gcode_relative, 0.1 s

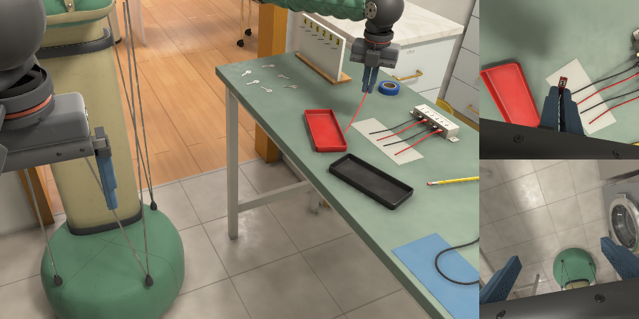R 840 1 332, 0 0 -100, 0 -100 0, 110. L 373 738 108, 0 0 -100, 69 73 0, 4. Camera 1226 72 660, -75 27 -61, 34 94 0

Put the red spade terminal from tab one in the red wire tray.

T1 G91 G1 X0.0 Y-0.3 Z0.0
T2 G91 G1 X-6.0 Y-17.4 Z0.6 A0.1 B0.0 C6.9 S0.0
